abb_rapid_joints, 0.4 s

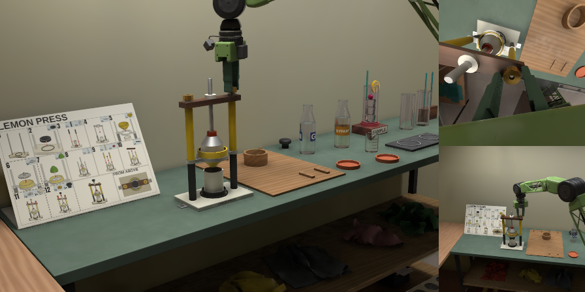R joints -7 32 77 0 71 20, 910 100 304, 0 0 -100, -23 -97 0, 35. Torso joints 560. Base. Camera 626 1560 536, 21 -94 -25, -98 -21 -3
MoveAbsJ [-6.7,31.9,77.0,0.1,70.8,19.8], vmax, fine, tool0;
g_MoveTo 35.3;
Set_torso [559.5];
Set_base [0.0,0.0,0.0];

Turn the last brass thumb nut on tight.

MoveAbsJ [-6.7,31.9,76.9,0.3,70.9,-18.2], vmax, fine, tool0;
